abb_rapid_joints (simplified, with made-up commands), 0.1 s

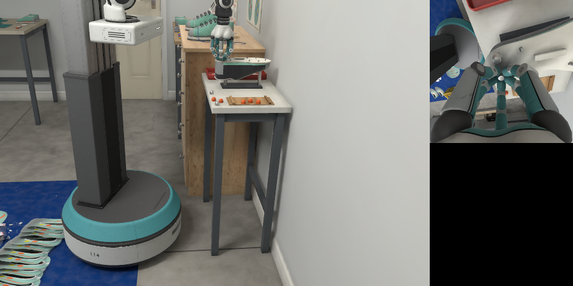R joints -29 26 121 1 33 75, 454 222 969, 0 0 -100, 68 -73 0, 13, tips 0 -16 146, 15 -4 145, 8 11 145, -8 11 145, -13 -4 145. Torso joints 772. Camera 830 -1531 1379, -20 88 -43, 97 23 3
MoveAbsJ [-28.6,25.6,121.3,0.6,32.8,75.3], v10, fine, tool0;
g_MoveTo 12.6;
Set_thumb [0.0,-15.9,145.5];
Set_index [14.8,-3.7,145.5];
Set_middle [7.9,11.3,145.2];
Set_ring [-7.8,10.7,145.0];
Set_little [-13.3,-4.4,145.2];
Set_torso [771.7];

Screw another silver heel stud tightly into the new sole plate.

MoveAbsJ [-28.8,25.3,121.4,0.3,32.5,101.7], v20, fine, tool0;
g_MoveTo 0.5;
Set_thumb [1.0,-5.2,139.6];
Set_index [-1.8,-0.3,135.6];
Set_middle [-0.8,-1.6,136.1];
Set_ring [-0.4,-0.6,137.1];
Set_little [2.4,-1.8,136.0];
